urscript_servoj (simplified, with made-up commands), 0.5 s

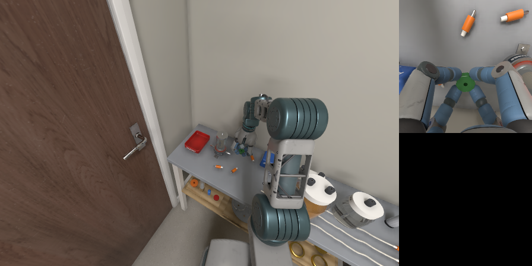R joints -13 -5 23 107 0 51 -21, 579 151 71, -1 0 -100, 78 63 -1, 25, tips 0 -22 157, 22 0 157, 0 22 157, -22 0 157. Torso joints 548. Base. Camera 17 190 723, 67 23 -71, 33 -95 0
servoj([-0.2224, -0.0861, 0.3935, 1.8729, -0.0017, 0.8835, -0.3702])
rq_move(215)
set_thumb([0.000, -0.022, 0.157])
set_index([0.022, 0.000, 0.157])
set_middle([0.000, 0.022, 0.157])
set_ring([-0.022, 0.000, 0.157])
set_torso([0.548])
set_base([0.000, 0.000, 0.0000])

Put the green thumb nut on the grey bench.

servoj([-0.2336, -0.0704, 0.5041, 1.9190, -0.0019, 0.7135, -0.2729])
rq_move(239)
set_thumb([0.000, -0.008, 0.151])
set_index([0.000, -0.001, 0.145])
set_middle([0.000, 0.001, 0.146])
set_ring([0.000, -0.001, 0.145])
set_base([0.000, 0.000, 0.0001])
